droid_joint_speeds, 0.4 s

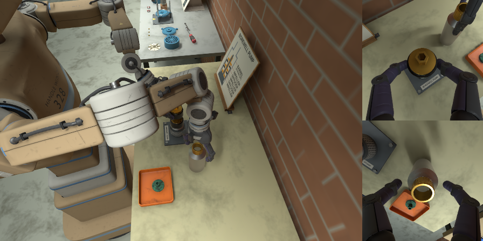R joints 117 20 -133 80 -59 27 -147, 480 -266 805, 0 0 -100, 45 -89 0, 79, tips 0 -48 146, 0 47 147. L joints 93 0 -94 94 -55 -31 -140, 454 -92 834, 47 -47 -75, -70 -71 0, 46, tips 0 31 145, 0 -32 146. Torso joints 380. Base. Camera 330 -599 1443, 17 59 -79, 95 -31 -3

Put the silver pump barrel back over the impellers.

[-0.08, 0.00, -0.01, -0.01, 0.05, -0.06, 0.01, 0.37, 0.000, 0.000, 0.000, 0.000, 0.000, 0.000, -0.09, 0.00, -0.08, -0.05, 0.13, -0.06, -0.10, 0.75, 0.000, 0.000, 0.000, 0.000, 0.000, 0.000, 0.000, 0.000, 0.000, 0.000]
